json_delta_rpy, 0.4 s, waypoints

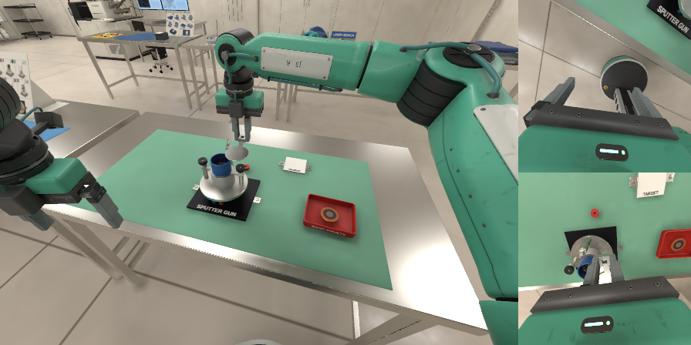R 623 30 196, -1 0 -100, -22 -98 0, 19. L 347 300 207, 0 0 -100, 0 -100 0, 110. Camera 138 -1 503, 74 -2 -68, -3 -100 0

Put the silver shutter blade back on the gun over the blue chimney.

{"right": {"position": {"x": 20.1, "y": 45.4, "z": 0.1}, "rotation": {"roll": 0.0, "pitch": 0.1, "yaw": -4.0}, "grip": 0.00}, "left": {"position": {"x": 0.0, "y": 0.2, "z": 0.0}, "rotation": {"roll": 0.0, "pitch": -0.1, "yaw": 0.0}}}
